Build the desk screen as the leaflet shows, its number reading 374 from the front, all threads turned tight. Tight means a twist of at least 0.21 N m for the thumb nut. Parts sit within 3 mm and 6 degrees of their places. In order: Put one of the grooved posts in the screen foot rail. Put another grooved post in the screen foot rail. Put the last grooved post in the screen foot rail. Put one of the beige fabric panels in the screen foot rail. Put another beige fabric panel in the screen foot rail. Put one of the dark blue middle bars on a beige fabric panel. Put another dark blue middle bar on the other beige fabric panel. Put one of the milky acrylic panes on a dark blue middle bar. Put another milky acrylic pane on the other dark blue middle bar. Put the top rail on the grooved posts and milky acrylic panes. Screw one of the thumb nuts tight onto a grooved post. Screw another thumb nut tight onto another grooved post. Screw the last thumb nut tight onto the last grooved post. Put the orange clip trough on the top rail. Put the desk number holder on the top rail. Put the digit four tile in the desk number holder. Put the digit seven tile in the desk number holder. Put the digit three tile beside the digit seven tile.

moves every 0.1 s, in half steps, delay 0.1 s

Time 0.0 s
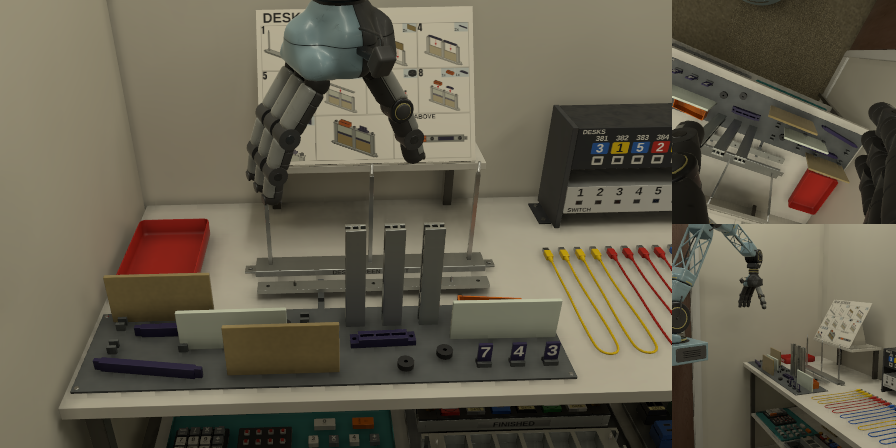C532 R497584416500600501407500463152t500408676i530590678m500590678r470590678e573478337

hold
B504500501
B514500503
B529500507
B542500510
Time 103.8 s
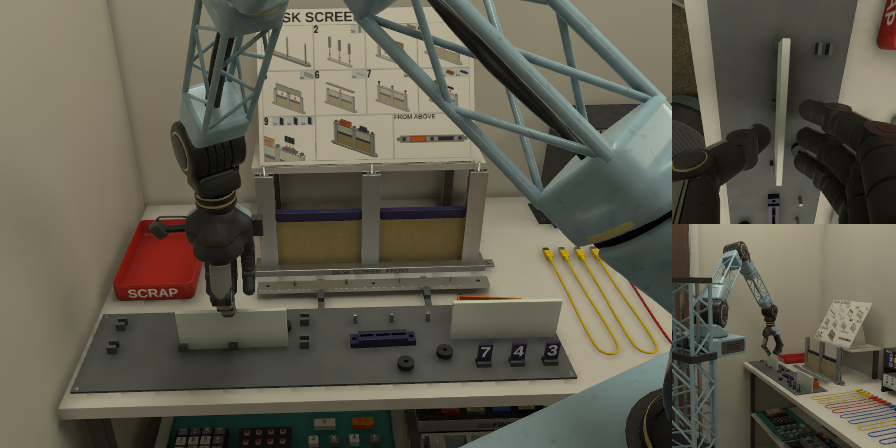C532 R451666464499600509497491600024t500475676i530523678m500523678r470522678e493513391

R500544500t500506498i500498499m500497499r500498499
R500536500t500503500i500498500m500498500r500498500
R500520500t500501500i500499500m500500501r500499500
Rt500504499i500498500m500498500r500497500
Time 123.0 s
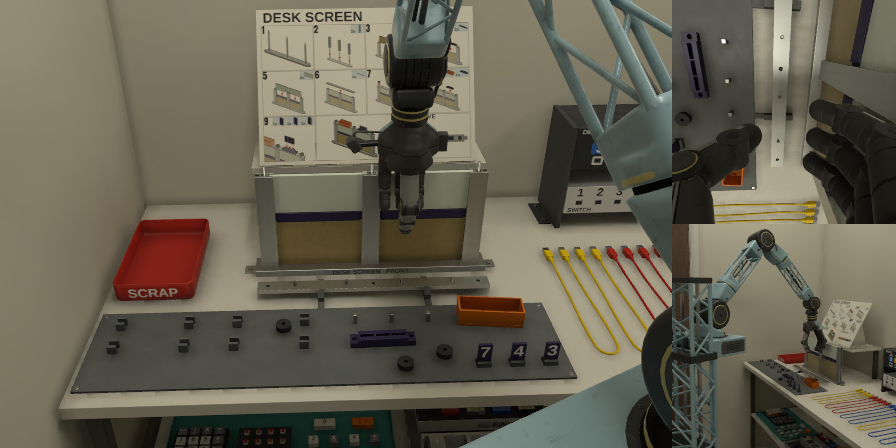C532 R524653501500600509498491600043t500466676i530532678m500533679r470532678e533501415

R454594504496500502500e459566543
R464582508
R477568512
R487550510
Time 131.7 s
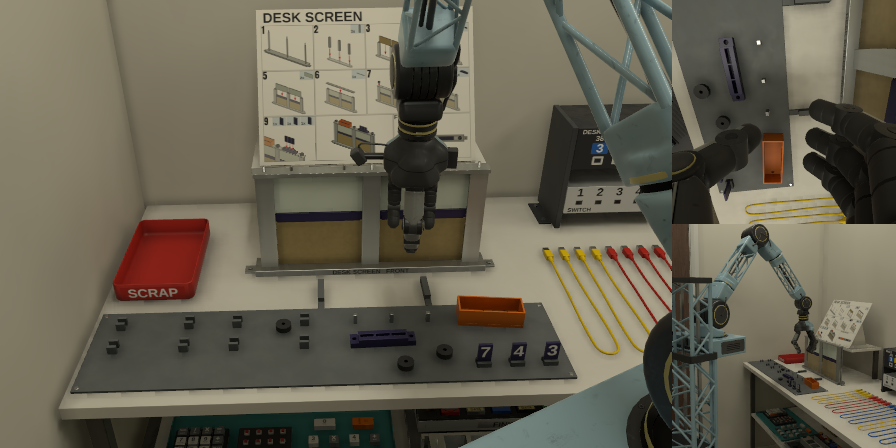C532 R529654482500600506511494599043t500465675i530532678m500532678r470532678e534494407

R530580422500508500500
R530578427500508500500
R529576429498508501500
R525570440498506501500
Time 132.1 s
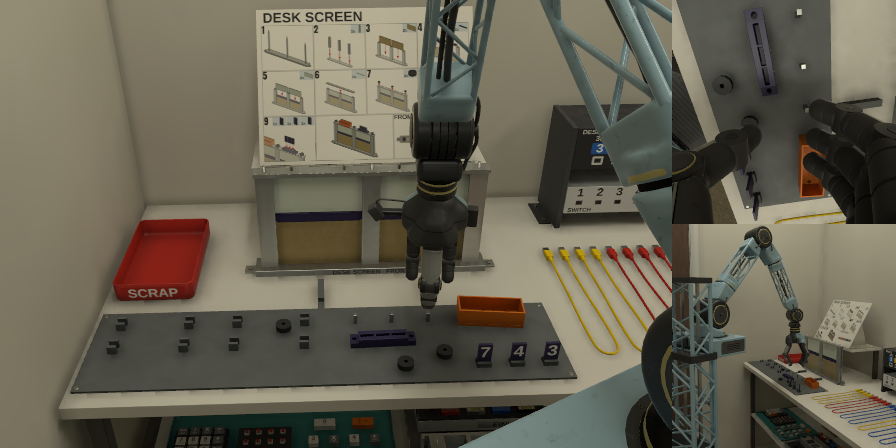C532 R535668468501600506517494598043t500465675i530532678m500532678r470532678e535497411

R522558454498504501500
R517540467498504501500
R511526480
R507514491
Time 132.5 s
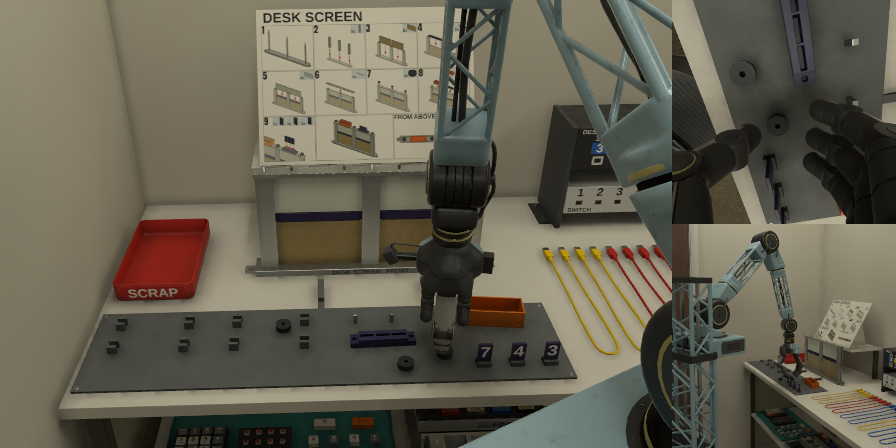C532 R539681458501600505520495598043t500465675i530532678m500532678r470532678e539502419

hold
hold
hold
R500514500500502500500t500503501i500496500m500496500r500496500
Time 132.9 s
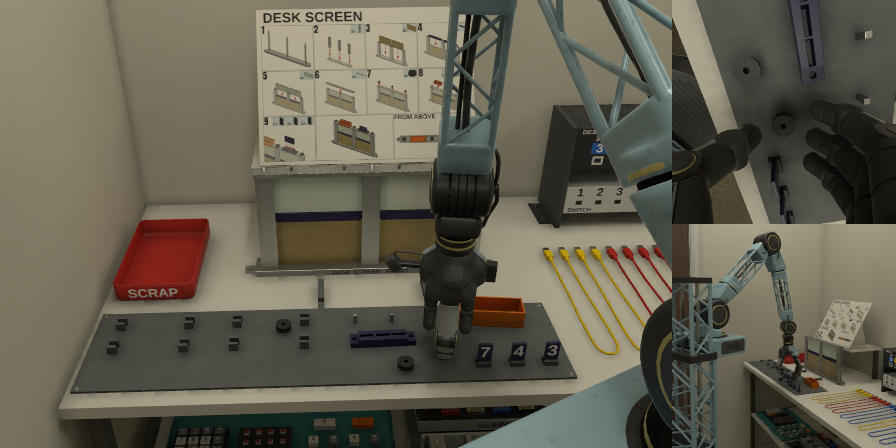C532 R540683456501600505521495598043t500465675i530532678m500532678r470532678e540503420

R500528500500504500500t500502500i500498500m500499500r500498500
R500532500500504500500t500509498i500494499m500495499r500494499
R501526502500504500500t500502500i500498500m500498500r500498500
R500516500t500505499i500497499m500497499r500497499
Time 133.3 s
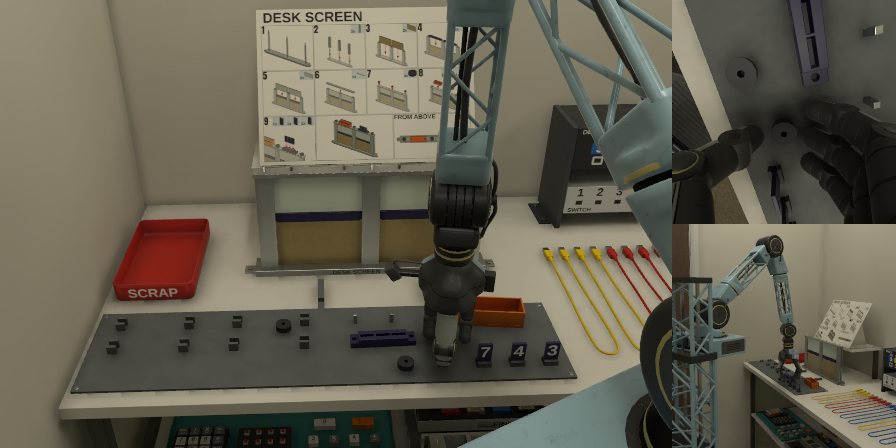C532 R540689456501600505523495597034t500471675i530528678m500528678r470528678e540508425

Rt500499501i500501500m500500501r500501500
hold
Rt500498501r500501500
Rt500500501i500499500m500498500r500499500
Rt500503500i500495500m500494499r500495500
Rt500507500i500492500m500491499r500492500
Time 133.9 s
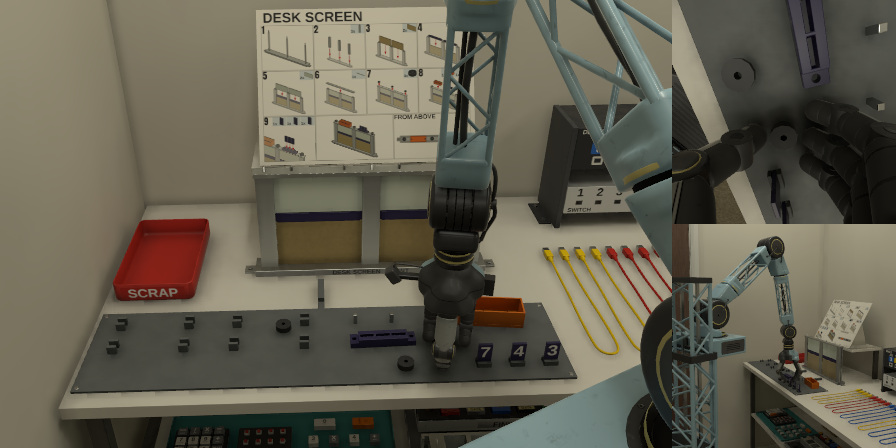C532 R540689456501600504524496597034t500471675i530528678m500528679r470528678e540508425

Rt500509500i500490500m500494499r500490500
Rt500504500i500496500m500495500r500496500
Rt500498500i500496500m500501500r500496500
Rt500501499i500501500m500498499r500501500
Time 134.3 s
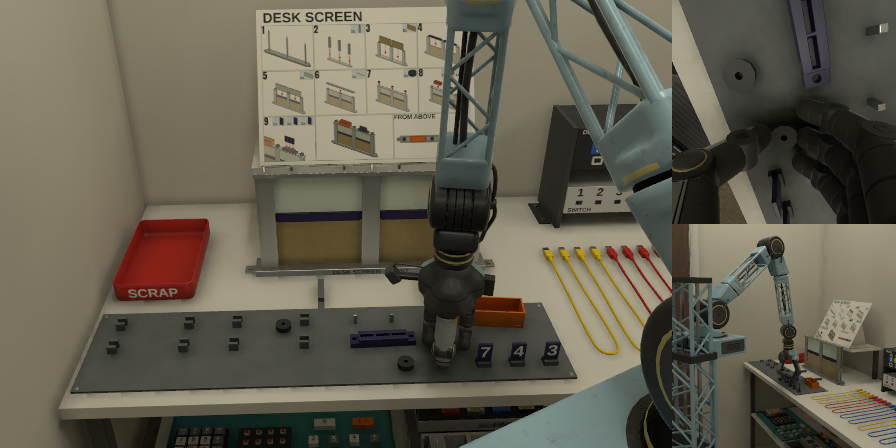C532 R540689456501600504524496597024t500476676i530519678m500523678r470520678e540508425

Rt500506498i500499499m500496498r500499499
Rt500510498i500497499m500494499r500497499
hold
R502498499m500494498
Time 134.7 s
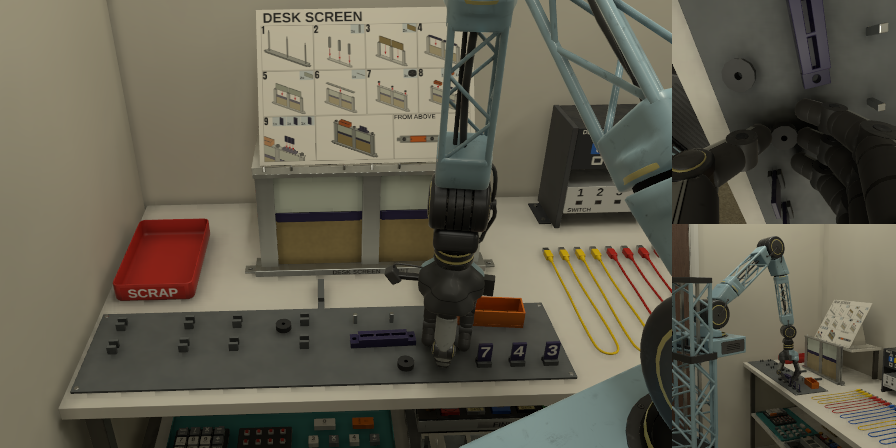C532 R540689456501600504524496597023t500476675i530518677m500523678r470519677e540508425

R502488499i500498499m500491497r500498499
R501474502i500498500m500489497r500498500
R501456508502498499500
R506440519502494499500
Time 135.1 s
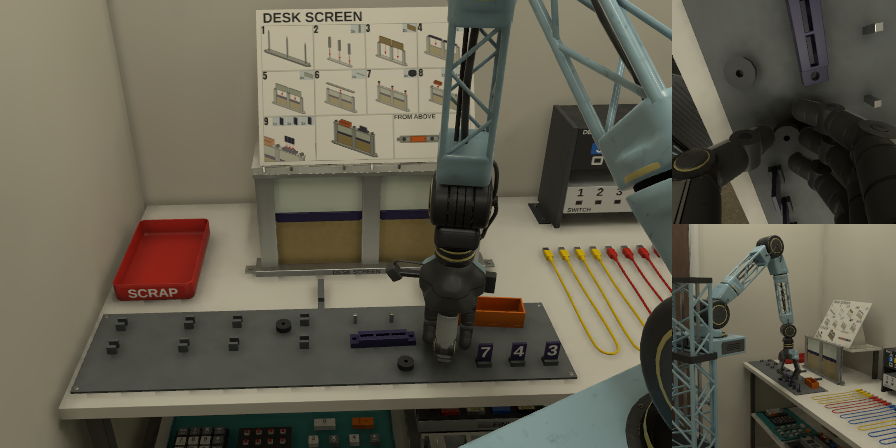C532 R540686457501600505524495597022t500479675i530515677m500524679r470515677e539504421

R515430537502492499500
R520424554502492499500t500507498i500499500m500489497r500499500
R526426567502492499500e509468464
R529428575502492499500e511476474
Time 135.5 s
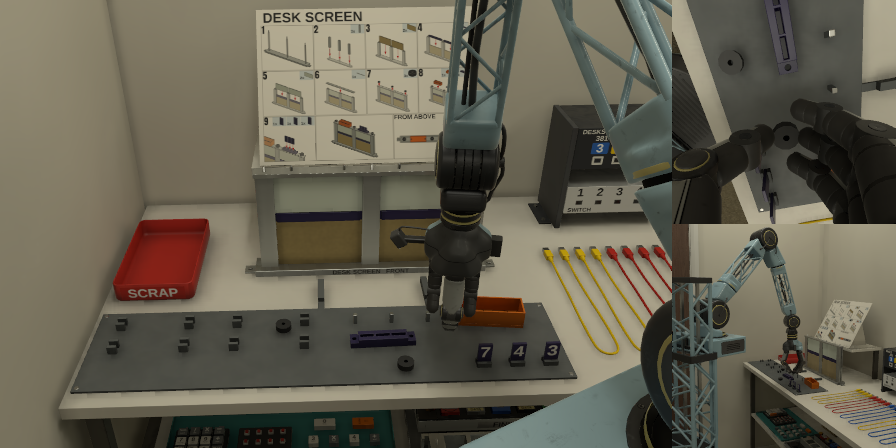C532 R543673463501600506519494598022t500478675i530514677m500524679r470515677e541497414

R530432578502492499500e516482482
R531432580502492499500e520486490
R533434579502492499500e521490493
R535434579502492499500e523490497
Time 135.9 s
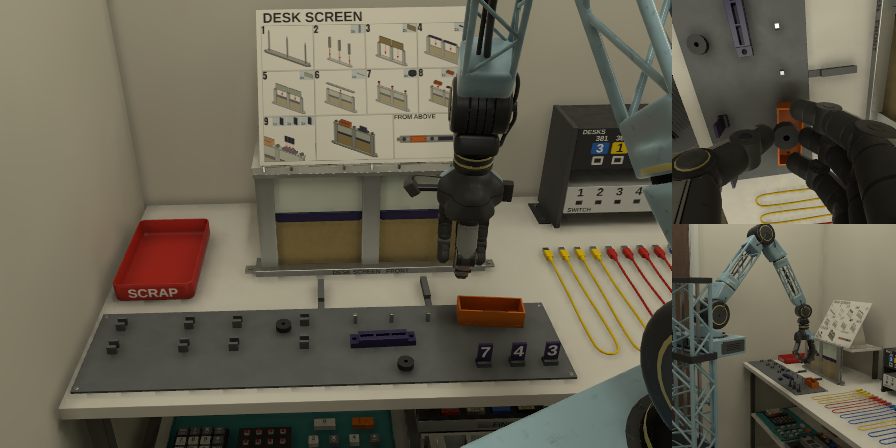C532 R550656481501600508512492599022t500479675i530514677m500524679r470514677e546493410

R535434579502492499500e522494500
R535432579504492500500e520496502
R533432579504492500500e521498504
R530434578502492499500
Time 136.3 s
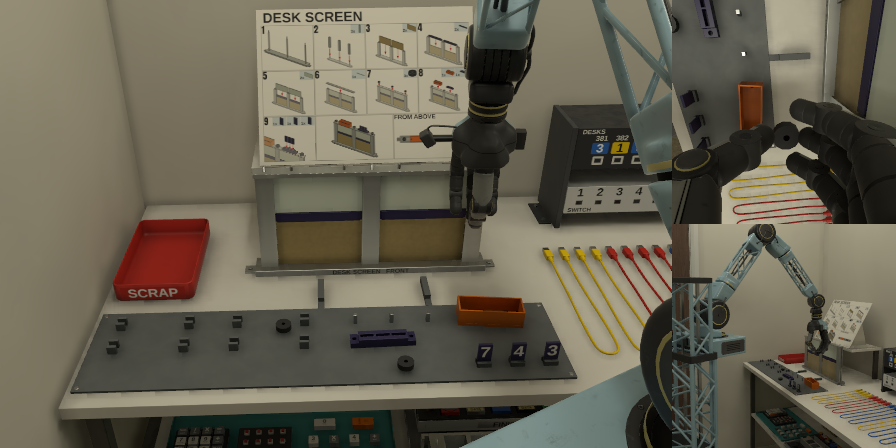C532 R557642498500600509506491599022t500479675i530514677m500524679r470514677e550491410

R529442581502492499500i500499500m500488497
R523452581502492499500
R516470576502492499500
R506490567503494501500
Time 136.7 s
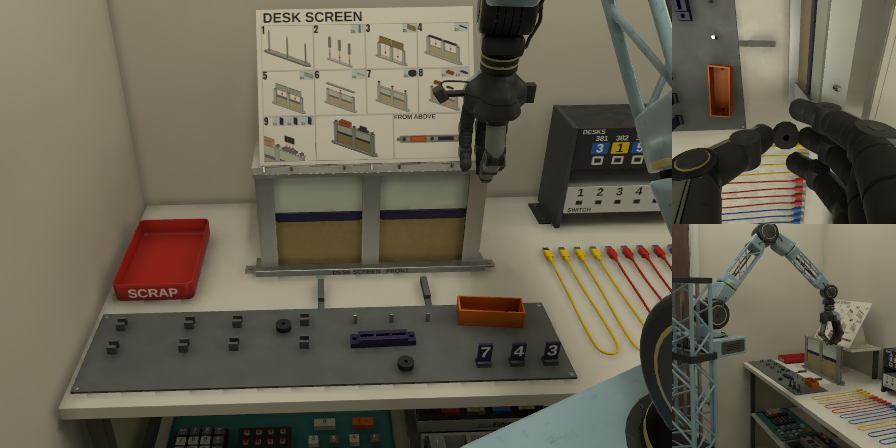C532 R562631512500599510501490599022t500479675i530513677m500524679r470514677e553493413

R501504549503496501500
R499506533
R497504514
R498502505502500499500
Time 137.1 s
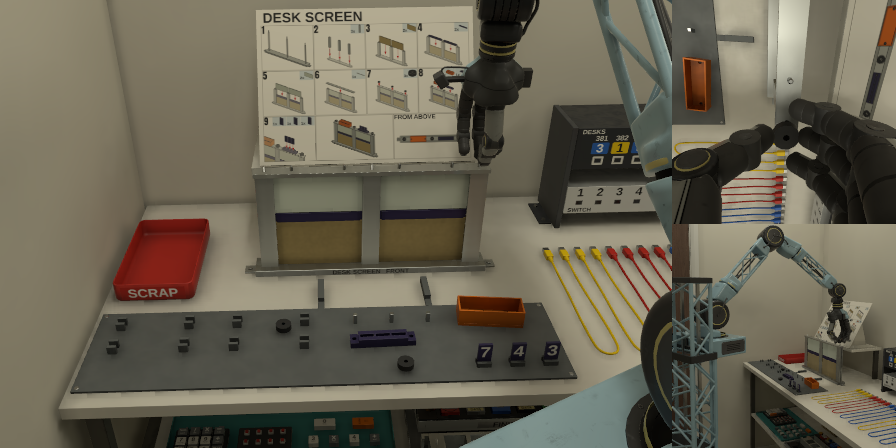C532 R563630523499599511498489599022t500479675i530513677m500524679r470514677e554498420

hold
hold
Rm500487496r500499500
R500502500
R500504500
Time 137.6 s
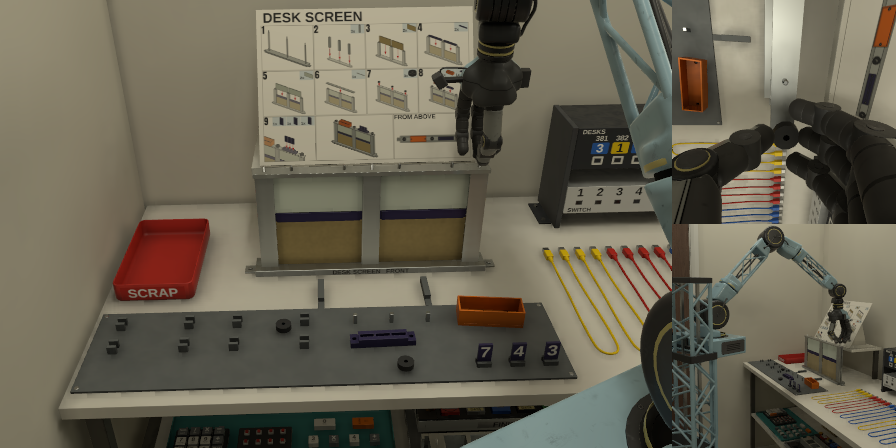C532 R563631524500599511498489599022t500479675i530513677m500524679r470514677e554499420

R500508500
R499508498
R501510497
R500510500
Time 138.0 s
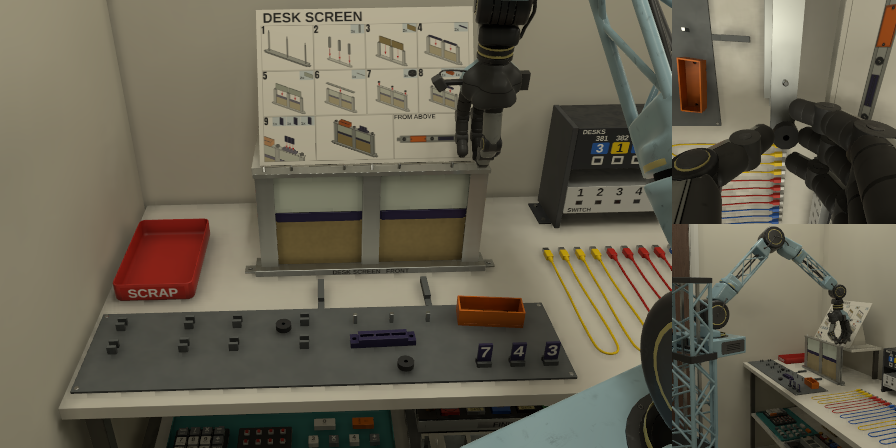C532 R563632524500599511498489599022t500478676i530513677m500524679r470513677e554499421

hold
R500502500
hold
hold
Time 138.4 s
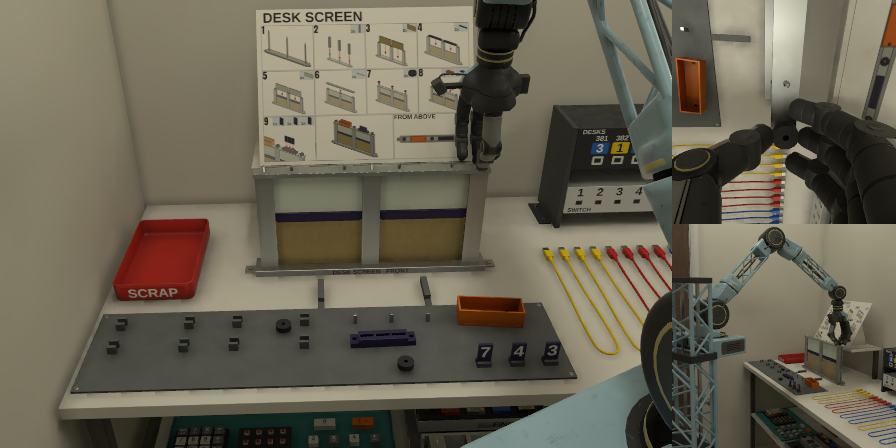C532 R563633524500599511498489599022t500478676i530513677m500523679r470513677e554500421

Rt500504499m500494498
R498502501t500501500m500500501
R489502500496500500500t500499500i500501500m500501500r500501500
R477504503491500499500
R463506505487500499500t500499500i500502500m500500499r500502500
R460504502485500500500t500498500i500502500m500501500r500502500
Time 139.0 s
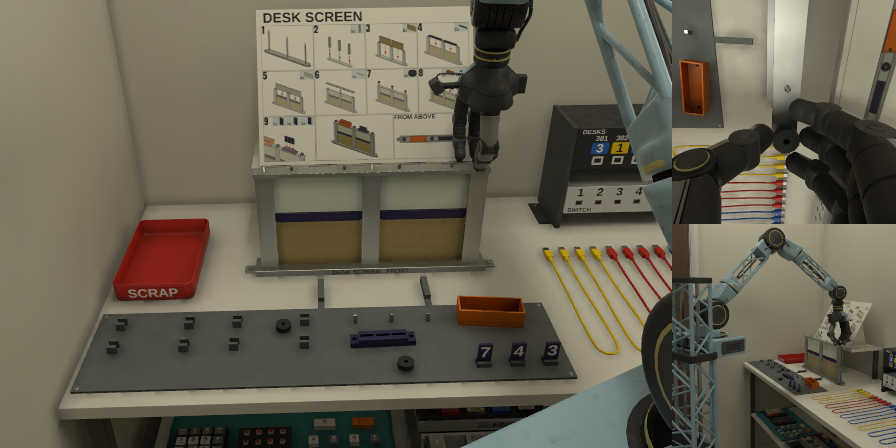C532 R561634524500600508498492600024t500477676i530513677m500525680r470514677e552501422

R455502486t500495500i500506500m500505500r500506500
R455502471496498502500t500492500i500512501m500507499r500512500
R507500471i500512501m500504499r500509499
R573500487t500496500i500509501m500501499
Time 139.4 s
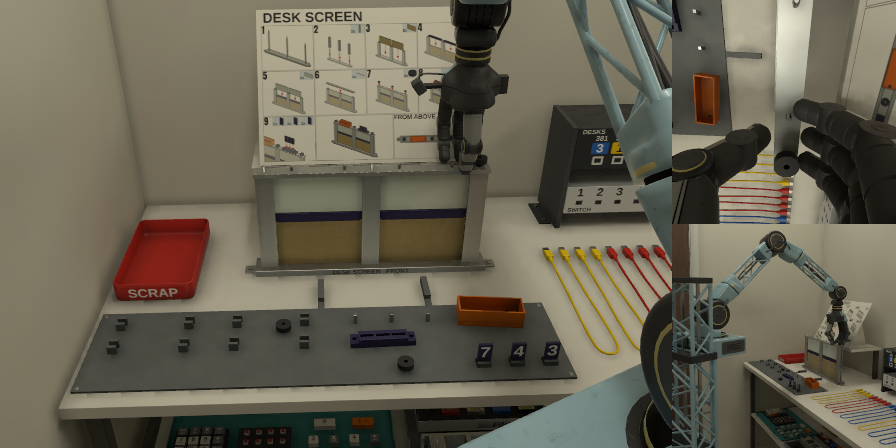C532 R553634521500600502497498600034t500472676i530521677m500529679r470532679e549503423

R617502501m500499500
R613500505r500494499
R552498526i500501500m500493499r500496500
R487500547
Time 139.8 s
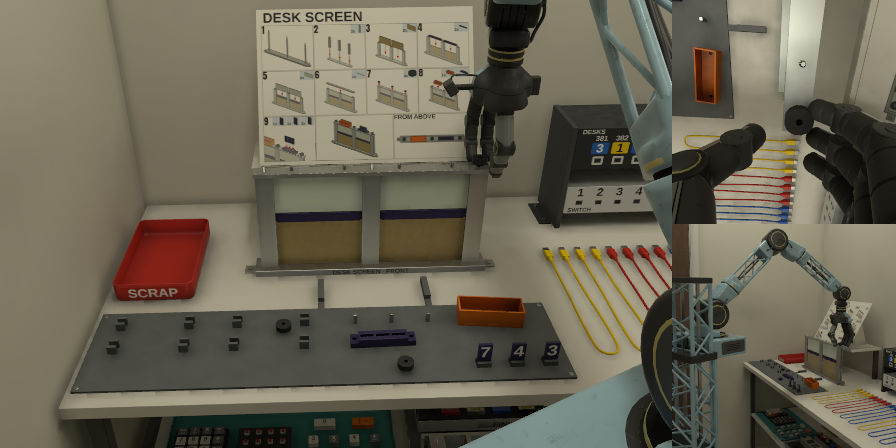C532 R572634522500600502497498600037t500470676i530533679m500530679r470531678e558503426

R426502542m500499500
R401502511r500499500
R407496469
R434498450t500506498
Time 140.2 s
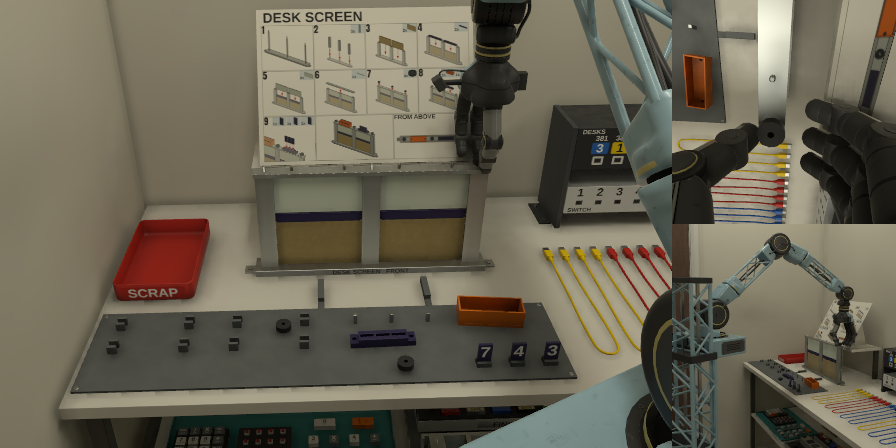C532 R561634528500600501497499600041t500464677i530529678m500529678r470529678e553507428

R510500457t500502499
R577498483t500501500e529488497
R617502499r500493499
R609500507m500498499r500493499
